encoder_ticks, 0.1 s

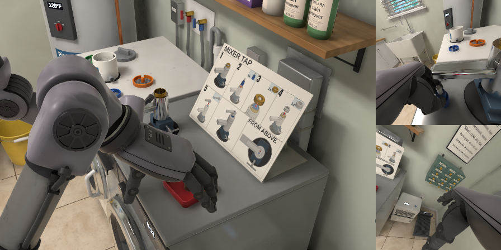R joints 19 18 130 -162 110 -168, 457 -199 403, 0 0 -100, 100 0 0, 96, tips 15 -12 123, 26 105 124, 5 106 125, -16 106 122, -40 102 103. L joints 7 5 60 -35 -84 151, 385 450 49, 26 27 -93, 72 -70 -1, 17, tips 15 -30 123, 22 -63 125, 5 -61 124, -11 -40 64, -27 -38 58. Torso joints 775. Base. Camera 430 -603 822, 12 80 -59, 99 -15 -1
2260,2252,3525,206,3296,138,96,15,-12,123,26,105,124,5,106,125,-16,106,122,-40,102,103,2130,2101,2735,1645,1087,3764,17,15,-30,123,22,-63,125,5,-61,124,-11,-40,64,-27,-38,58,775,0,0,2048

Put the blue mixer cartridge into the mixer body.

2260,2253,3525,206,3296,138,96,15,-12,123,26,105,124,5,106,125,-16,106,122,-40,102,103,2130,2101,2736,1645,1087,3764,2,17,-48,117,21,-52,122,5,-53,121,-11,-40,61,-27,-38,56,775,0,0,2048
